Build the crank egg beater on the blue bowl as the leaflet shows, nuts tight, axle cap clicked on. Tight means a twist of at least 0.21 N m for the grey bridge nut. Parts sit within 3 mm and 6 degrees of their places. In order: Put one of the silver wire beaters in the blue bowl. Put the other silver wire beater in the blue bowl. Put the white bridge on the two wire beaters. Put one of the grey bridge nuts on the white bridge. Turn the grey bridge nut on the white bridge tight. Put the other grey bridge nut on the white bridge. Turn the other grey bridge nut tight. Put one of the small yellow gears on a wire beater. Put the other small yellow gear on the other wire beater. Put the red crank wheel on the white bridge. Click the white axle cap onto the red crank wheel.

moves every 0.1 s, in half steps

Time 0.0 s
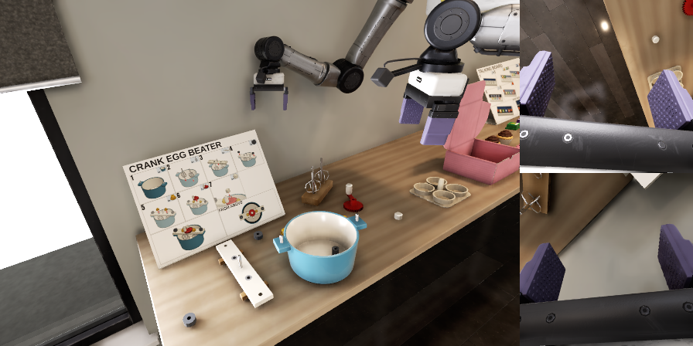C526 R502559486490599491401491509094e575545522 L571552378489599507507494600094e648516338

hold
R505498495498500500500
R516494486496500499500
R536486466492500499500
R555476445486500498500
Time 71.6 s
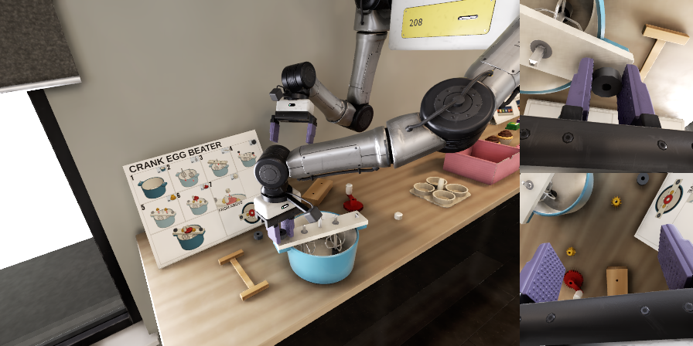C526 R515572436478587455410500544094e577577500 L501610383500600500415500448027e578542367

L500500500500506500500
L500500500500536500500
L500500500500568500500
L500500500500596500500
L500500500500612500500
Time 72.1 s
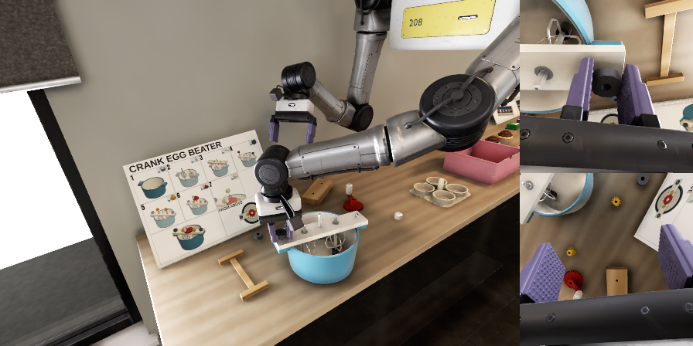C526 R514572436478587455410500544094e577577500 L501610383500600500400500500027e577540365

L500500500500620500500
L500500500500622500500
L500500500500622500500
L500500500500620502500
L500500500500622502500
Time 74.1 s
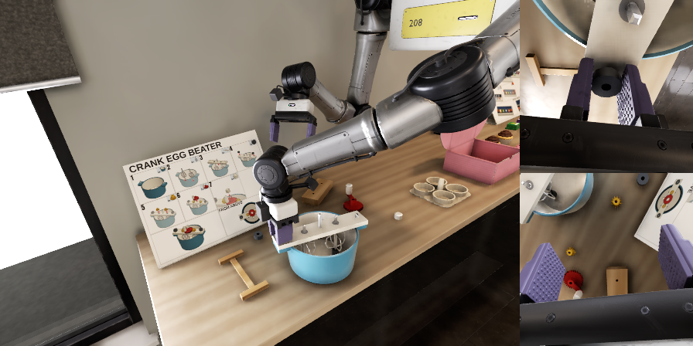C526 R515572436478587455410500544094e577577500 L501610383500600500527500404027e571529360

L498500498500576500500
L498500498500536502500
hold
L500500500
hold
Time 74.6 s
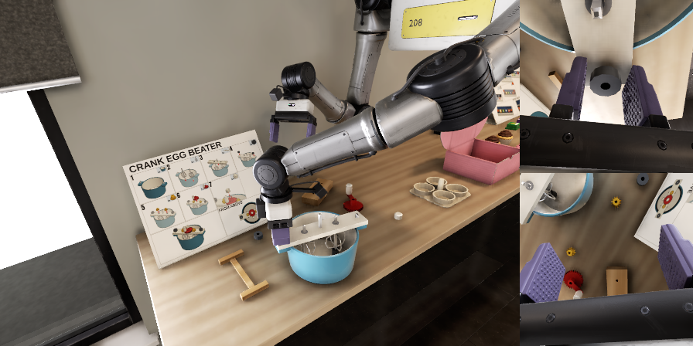C526 R514572436478587455410500544094e577577500 L501610383499600500502500400038e571528360

hold
hold
hold
L500500500500466500500
L500500500500428500500
L500500500500400498500
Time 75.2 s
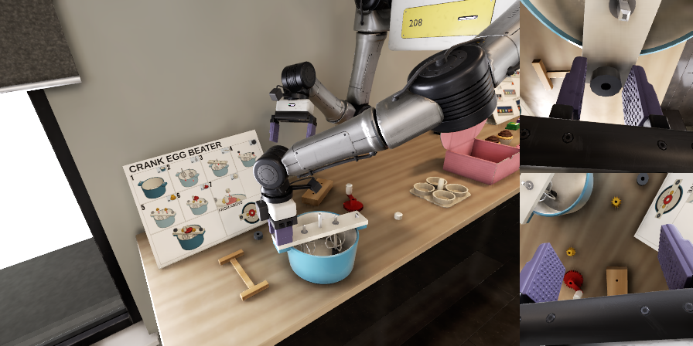C526 R514572436478587455410500544094e577577500 L501610383500600500536500407038e571529360

L500500500500386498500e507512503
L500500500500380500500
L502500500500378500500
L500498500500378500500
L498500500500378500500
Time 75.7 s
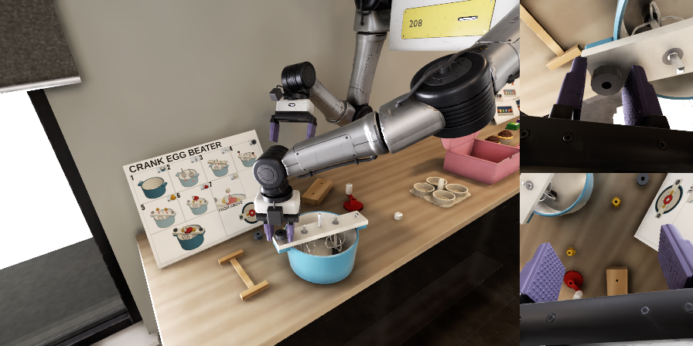C526 R514572436478587455410500544094e577577500 L501610383500600500599500490038e572531360

L500502500500378500500
L500500502500380500500
L500500500500378500500
L500500500500378500500
L500500500500378500500
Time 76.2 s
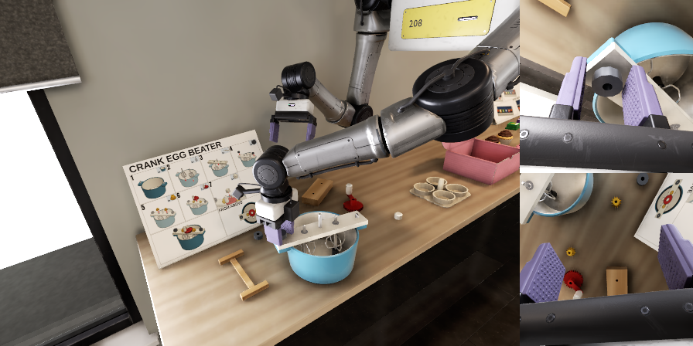C526 R514572436478587455410500544094e577577500 L501610383500600500553500585038e573533361

L500500500500378500500e509516507
L500500500500378500500
L500502502500378500500
L500500500500378500500
L500500500500378500500
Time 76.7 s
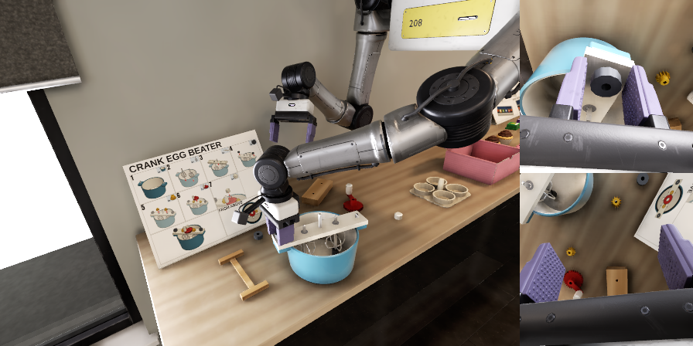C526 R514572436478587455410500544094e577577500 L501610383500600500447499585038e575537363

L500500500500378500500
L500500500500378500500
L500500500500378500500
L500500500500378498500
L500500500500378498500
